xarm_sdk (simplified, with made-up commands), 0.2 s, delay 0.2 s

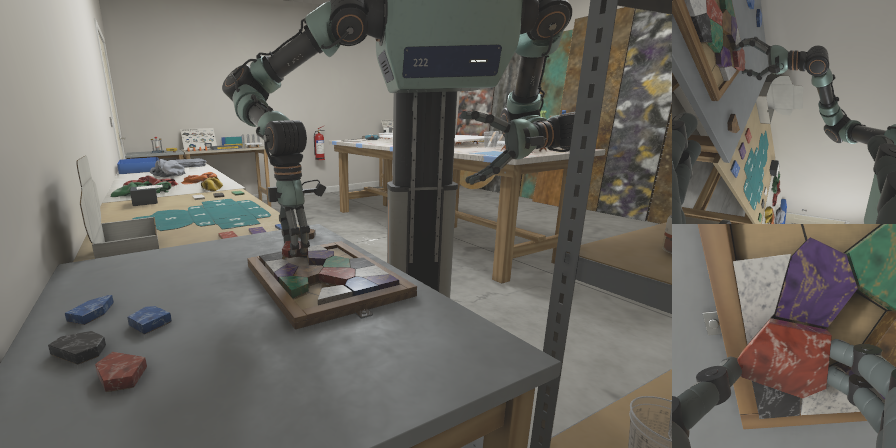R 258 -388 57, 0 0 -100, 93 37 0, 64, tips 0 -41 145, 12 41 146, -12 40 146. L 202 28 252, 0 -99 -15, -4 -15 99, 126, tips 0 75 145, 12 -74 147, -12 -74 147. Base. Camera 1082 -313 328, -96 3 -27, 4 100 -3
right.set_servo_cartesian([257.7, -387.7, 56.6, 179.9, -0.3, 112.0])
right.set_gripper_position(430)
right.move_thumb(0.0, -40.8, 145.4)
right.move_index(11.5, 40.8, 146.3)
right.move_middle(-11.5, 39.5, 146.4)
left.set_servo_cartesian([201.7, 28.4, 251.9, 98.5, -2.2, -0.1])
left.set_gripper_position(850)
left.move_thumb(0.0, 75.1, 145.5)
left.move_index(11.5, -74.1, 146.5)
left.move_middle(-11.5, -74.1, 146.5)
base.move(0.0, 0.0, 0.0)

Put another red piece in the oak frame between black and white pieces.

right.set_servo_cartesian([259.1, -388.1, 57.0, 179.9, -0.2, 112.0])
right.set_gripper_position(330)
right.move_thumb(0.0, -31.0, 144.5)
right.move_index(11.5, 32.1, 145.4)
right.move_middle(-11.5, 31.8, 145.5)
left.set_servo_cartesian([201.6, 28.3, 251.9, 98.5, -2.2, -0.1])
